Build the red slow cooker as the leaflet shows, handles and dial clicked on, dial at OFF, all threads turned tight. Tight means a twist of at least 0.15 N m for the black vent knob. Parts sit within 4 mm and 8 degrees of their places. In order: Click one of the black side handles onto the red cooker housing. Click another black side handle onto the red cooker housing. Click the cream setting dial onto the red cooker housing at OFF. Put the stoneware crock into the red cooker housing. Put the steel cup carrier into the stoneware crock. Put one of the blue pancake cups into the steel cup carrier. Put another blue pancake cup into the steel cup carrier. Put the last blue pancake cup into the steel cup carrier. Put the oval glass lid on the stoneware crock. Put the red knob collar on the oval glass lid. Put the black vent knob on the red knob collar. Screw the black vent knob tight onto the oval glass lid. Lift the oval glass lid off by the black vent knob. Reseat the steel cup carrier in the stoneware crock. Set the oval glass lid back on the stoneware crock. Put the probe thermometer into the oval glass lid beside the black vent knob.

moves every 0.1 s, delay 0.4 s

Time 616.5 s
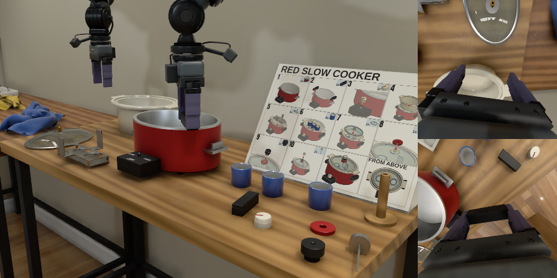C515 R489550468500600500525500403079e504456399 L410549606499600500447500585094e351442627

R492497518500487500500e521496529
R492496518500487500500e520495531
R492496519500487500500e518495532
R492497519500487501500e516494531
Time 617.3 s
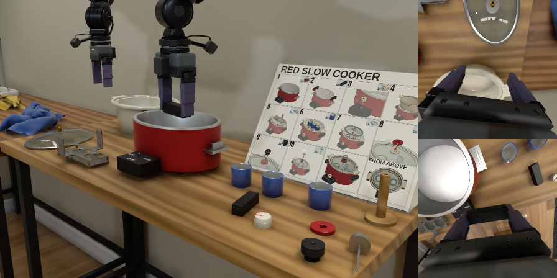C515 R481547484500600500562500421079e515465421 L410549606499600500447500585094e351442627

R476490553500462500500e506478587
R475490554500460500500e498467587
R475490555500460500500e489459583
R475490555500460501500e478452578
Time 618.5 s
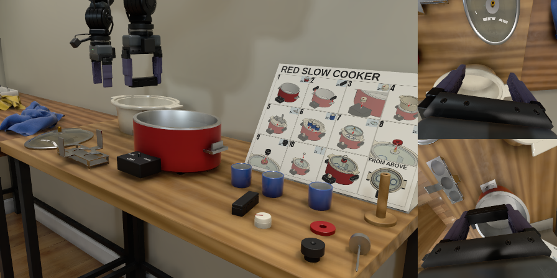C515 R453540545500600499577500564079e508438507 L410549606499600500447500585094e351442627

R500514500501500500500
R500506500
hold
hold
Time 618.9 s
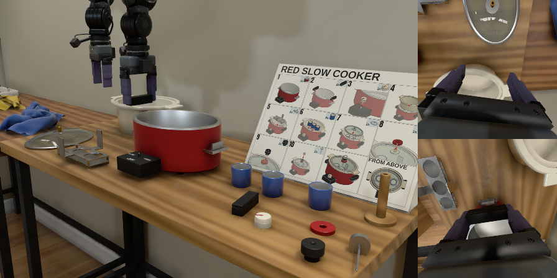C515 R449555553500600499568501573079e500449515 L410549606499600500447500585094e351441627

hold
hold
hold
hold
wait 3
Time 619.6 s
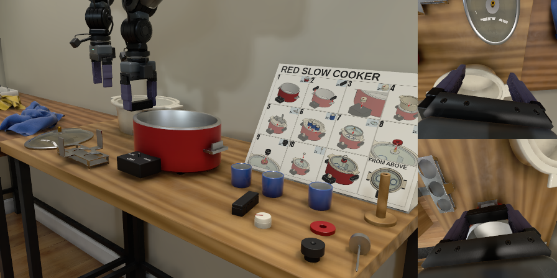C515 R450558553500600500568500573079e500451514 L410549606499600500447500585094e351441627

hold
R502512498
R504523496
R503522496500501500500
R502516498
R501512500
R500509500
R500505499
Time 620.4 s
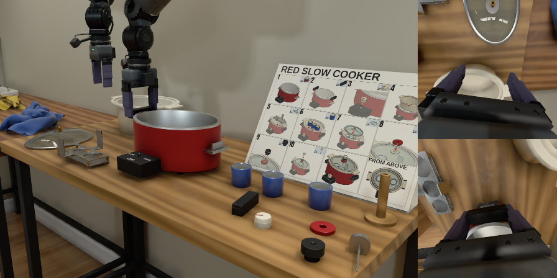C515 R451564552500600499568500573079e499454514 L410549606499600500447500585094e351441627

hold
R500500500
hold
hold
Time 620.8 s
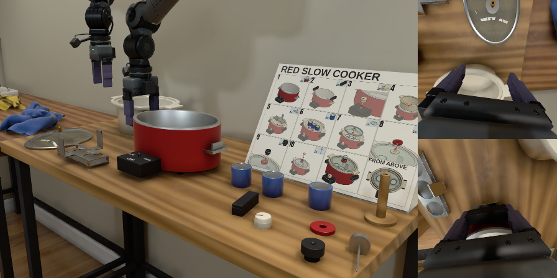C515 R451569551501600500569500573079e498458514 L410549606499600500447500585094e351441627

R500505500
R500509500
R500507500
hold
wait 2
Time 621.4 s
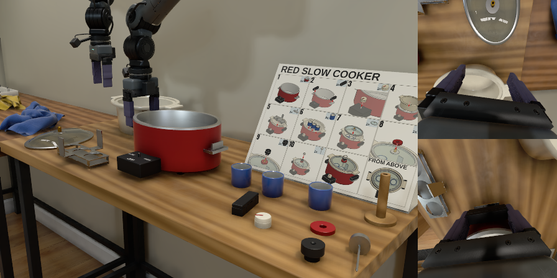C515 R451570551500600500568500573079e498459513 L410549606499600500447500585094e351441627

R500500500500500500515
hold
hold
hold
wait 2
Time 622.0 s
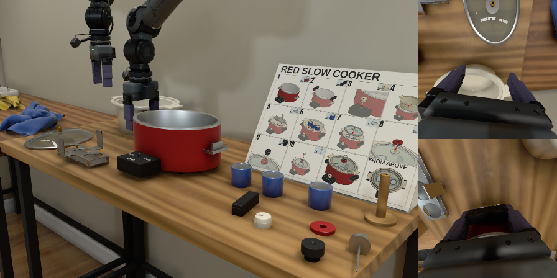C515 R451572551500600500568500573079e497460513 L410549606499600500447500585094e351441627

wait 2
R500484500 L505487500
R500467499 L513476500500502500460
R505453495 L529480494500512500460
R509449487499502500500 L543491484500522500460e548494499
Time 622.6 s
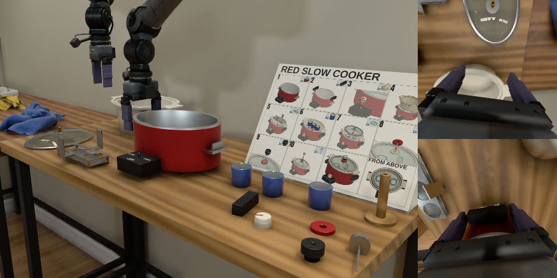C515 R451572551500600500568500573094e497460513 L410549606499600500447500585094e351441627

R516459477499515500500 L551501478500526500500e559497495
R521474469500530500500 L551507476500527500500e560503490
R526489460500538500500 L548510470500529500471e556507486
R529499455500541500500 L544511465500530500500e554505482
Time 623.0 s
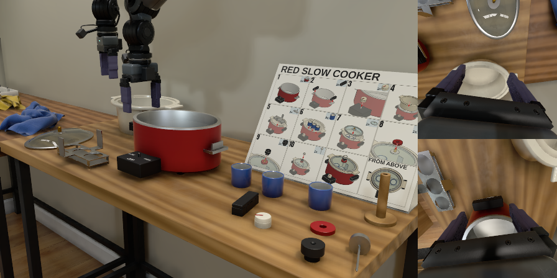C515 R452556550500600500569500573094e502452512 L419541604500600500459500591094e356439628

R531505452500541500500 L535512457500530500500e550507479
R533506450500541500500 L525511451500530500500e545507477
R533506449500542500500 L513511446500529499500e537508478
R532507450500541500500e513500433 L504512445500527499500e533508478
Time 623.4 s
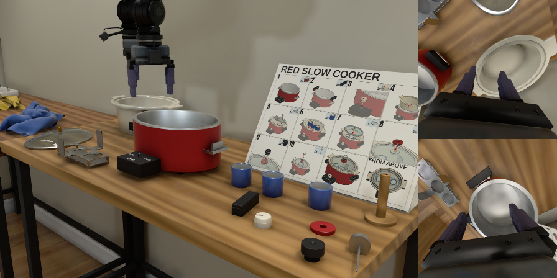C515 R462546535500600500594500534094e514445499 L441544592499600500501500600050e382439624

R532507450500541500500e507498430 L499514448500526500500
R534506450500541500500e500497427 L499516454500524500500
R533506450500541500500e493497425 L499518470500514500500
R532506450500541500500e486494429 L499518486
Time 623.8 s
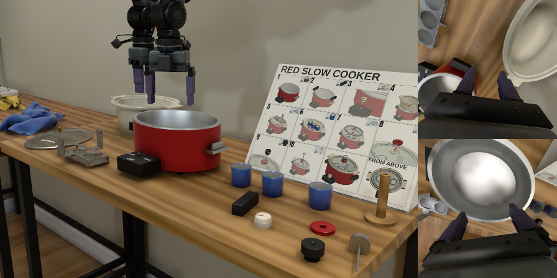C515 R477549513500600500596500470094e524447471 L451550570500600500545500589050e403442614

R533507451500541500500e480494431 L500511496
R534507450500541500500e474495436
R533506450500541500500
R532507451500541500500
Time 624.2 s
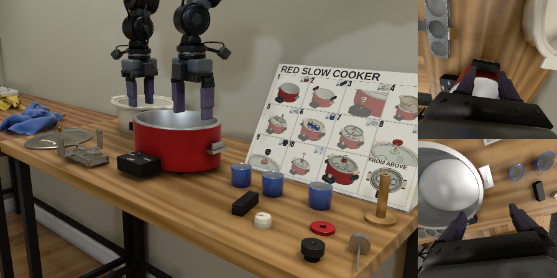C515 R492551490500600500559500419094e525446439 L450557553500600501568499573050e414447604

R529513456500541500500
R525520462500538500500
R520532470499526500500
R515542477499514500500
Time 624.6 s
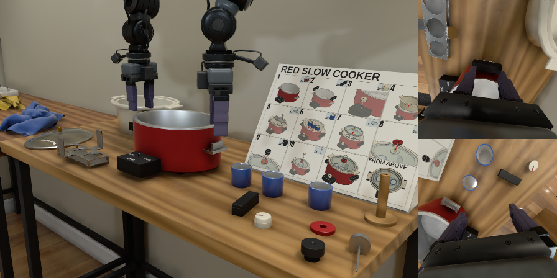C515 R507554468500600500498500400094e514443410 L450559552500600501568500573050e415449603

R509541488
R503532495500501499500
R501520499
R500510499
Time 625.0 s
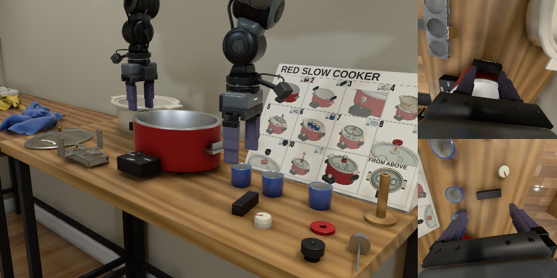C515 R517566452499600500452499412094e507443400 L450559552500600501568500573050e415449603

R500504500
hold
hold
hold
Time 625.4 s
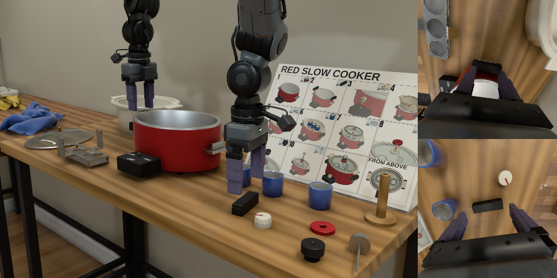C515 R519579450500600500449500414094e512448406 L450559552500600501568500573050e415449603

hold
R500513500
R499525500e504516511
R498525501e504516512
R499518500
R501509500
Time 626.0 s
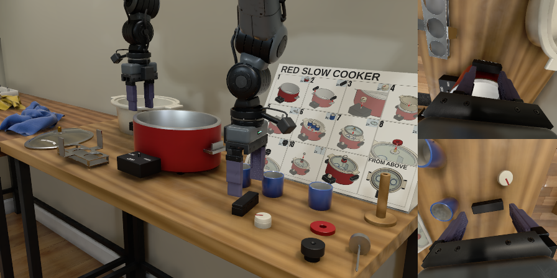C515 R519579450500600500449500414094e512448407 L450559552500600501568500573050e415449603

hold
hold
R501500500500500500472
hold
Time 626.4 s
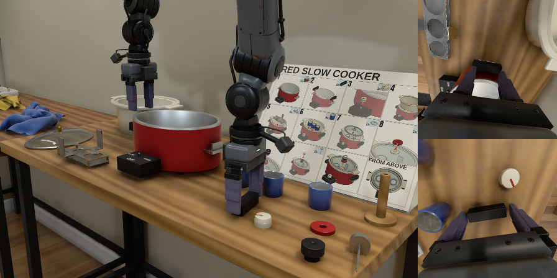C515 R518589450500600500449500414094e514454412 L450559552500600501568500573050e415449603

hold
hold
hold
hold
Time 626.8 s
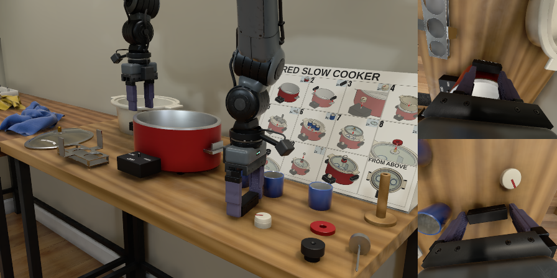C515 R519590450500600500449500414094e514455413 L450559552500600501568500573050e415449603

hold
hold
R499486501
R499470502
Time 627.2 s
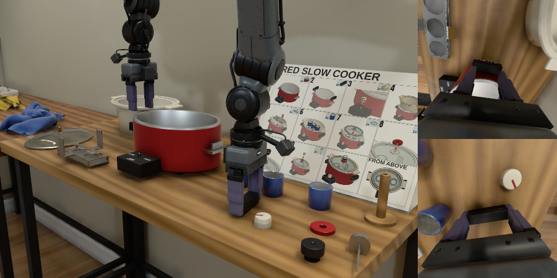C515 R519590450500600500449500414079e514455413 L450559552500600501568500573050e415449603

R499458507 L500500499
R496452515
R494453527500503500500
R492458537500506500500
R489467546500507501500
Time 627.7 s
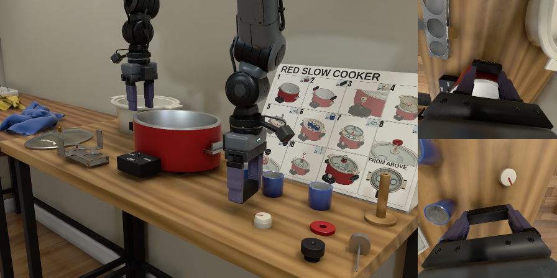C515 R518581451500600500449500414079e512451409 L450559552500600501568500573050e415449603

R488474551500507501500
R487478553500507500500e523502541
R487480553500507500500e522503546
R488488552500507500500e519507548
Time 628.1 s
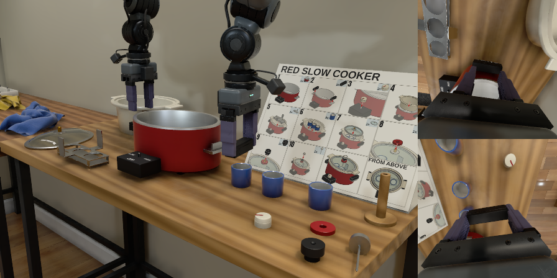C515 R515561464501600500444501417079e511445405 L450559552500600501568500573050e415449603

R487499547500507501500e515509549
R491510533
R496516517500501500500
R499515506
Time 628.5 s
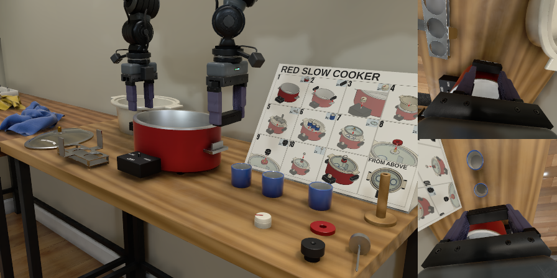C515 R510552487500600500436501423079e520446421 L450559552500600501568500573050e415450603

R500508502
R500503500
hold
hold
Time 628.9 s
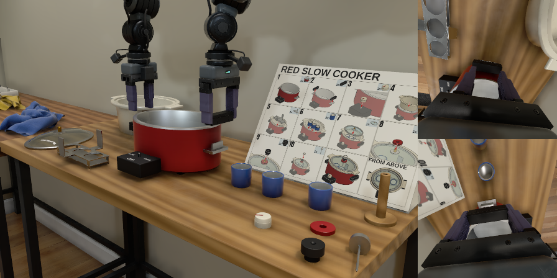C515 R506556500500600500432500427079e524451437 L450559552500600501568500573050e415449603

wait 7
R498512502 L500511501
R497523504 L499520501
R496523503 L498520501
R498517502 L500514501
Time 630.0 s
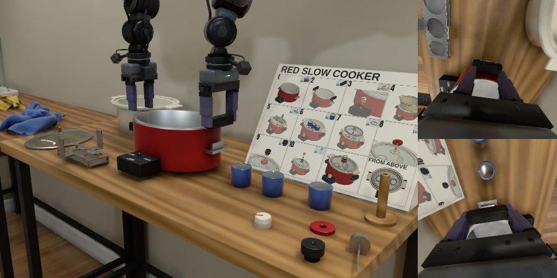C515 R506558500500600500432500427079e524452438 L450559552500600501568500573050e415449603

R499513501 L501507500499501500500
R499510500 L500502500
L500500500500500500500
R500501500
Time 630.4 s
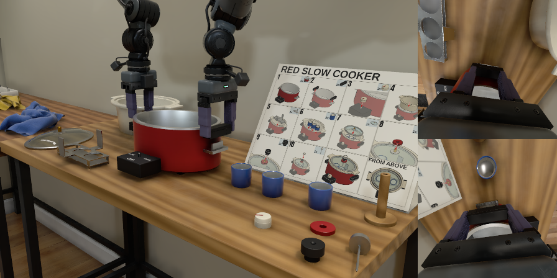C515 R505565501500600500432500427079e524456441 L450565553500600501568500573050e415454602

L500500500
hold
hold
R500505500
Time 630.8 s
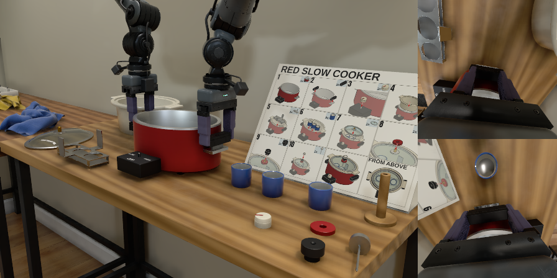C515 R505570501500600500432500427079e523458443 L450567553500600500568500573050e415455601

R500509500
R499509500 L499503500
R500507500 L499505500
R499507500 L499507500
R499509499 L498509500
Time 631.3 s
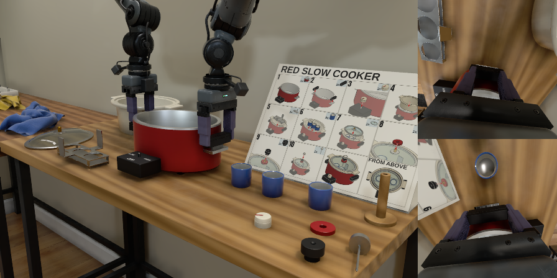C515 R505570501500600500432500427079e523459443 L450567553500600500568500573050e415455601

R498510499 L499510500
R498511499
L498511500
L499510500
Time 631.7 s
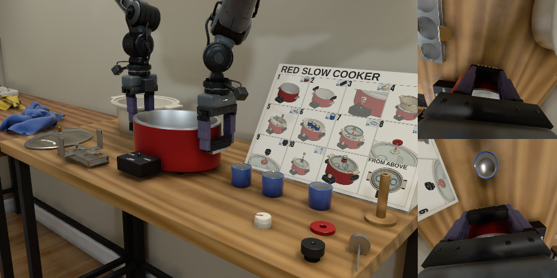C515 R505572501500600500432500427079e523460444 L450568553500600500568500573050e415455601

R499508499 L499508500
R499505500 L499504500
R499502500 L500502500
R500500500 L500500500
R500499500 L500499500
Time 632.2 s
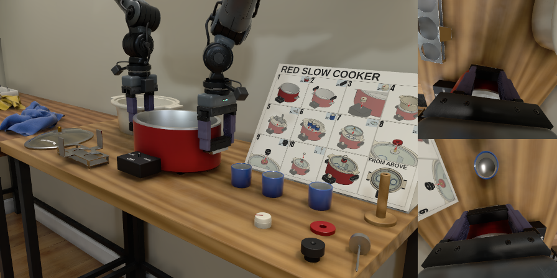C515 R505572501500600500432500427079e523460443 L450568553500600500568500573050e414456602

hold
hold
hold
R500499500500501500515
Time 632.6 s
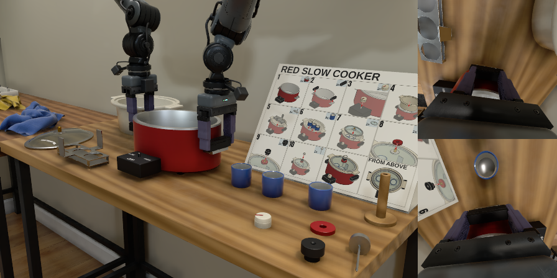C515 R505572501500600500432500427079e523460443 L450568553500600500568500573050e415456602

Re501497502
hold
hold
R500500500
hold
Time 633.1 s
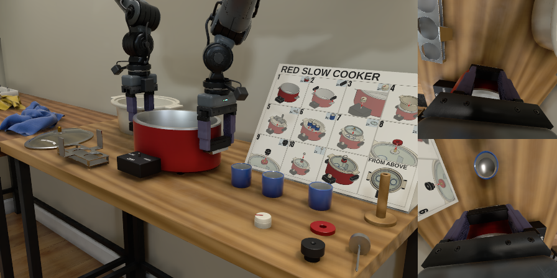C515 R505572501500600500432500427079e523460443 L450567553500600500568500573050e414455602

hold
hold
R500484500 L500488500
R501470496500500500460 L502474500e501482504
R507472479 L509463500e503473504
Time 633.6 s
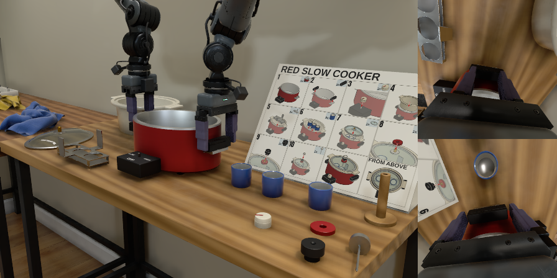C515 R505572501500600500431500427094e523459444 L450567553500600500568500573050e414455602

R511483459 L515460500500500500460e505472501
R514500447 L530473500500500500460
R516513444500499500500 L544490502500500500460
R517519442500498500500 L546504502
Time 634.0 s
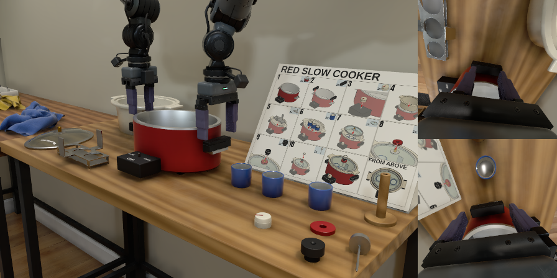C515 R506564500500600500431501427094e524456441 L451559553500600500568500573050e414452603

R517520441500496500500 L542513501
R516520441500487500500 L531513501500500500460
R516519443500477500500 L521509501
R516519444500473500500 L510505502
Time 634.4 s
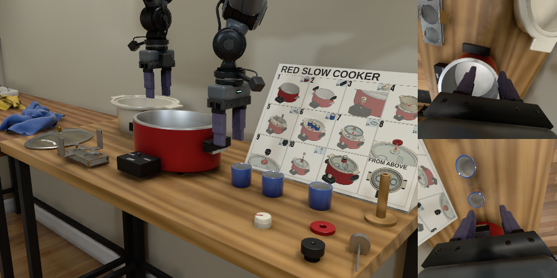C515 R512565477500600500432500427054e519451420 L466550553500600500568500573048e419444599

R515518446500474500500
R512515455500479500500 L500500500
R510511468501484499500
R506506481500490499500
